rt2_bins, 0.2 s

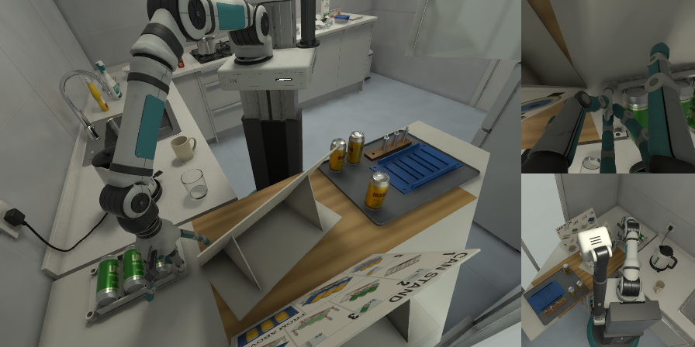R 724 -77 74, 0 0 -100, -42 -91 0, 9, tips 0 -12 146, 95 -31 143, 7 10 146, -8 11 146, -89 -29 146. Camera 942 301 637, -69 -28 -67, -26 96 -13

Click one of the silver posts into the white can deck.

0 128 128 125 128 128 128 222 128 128 128 128 128 128 128 128 128 128 128 128 128 128 128
